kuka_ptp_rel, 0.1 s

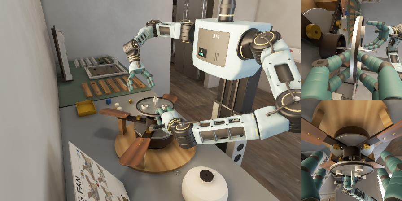R joints 93 78 -106 123 -66 55 33, 388 -179 234, 1 59 -81, -100 2 0, 102, tips 19 -59 131, 19 60 131, -19 59 131, -19 -59 131. L joints 49 57 -80 97 -26 52 -106, 401 63 197, -12 -97 -22, -2 -22 97, 0, tips 18 10 129, 19 -5 130, -19 -6 128, -19 10 130. Torso joints 802. Base. Camera 746 685 631, -38 -80 -46, -90 43 -1

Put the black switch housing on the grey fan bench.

R: PTP_REL {A1 -0.06, A2 -0.22, A3 0.00, A4 0.00, A5 -0.11, A6 -0.15, A7 0.22}
L: PTP_REL {A1 1.29, A2 1.13, A3 0.33, A4 1.84, A5 -0.07, A6 -0.24, A7 1.89}
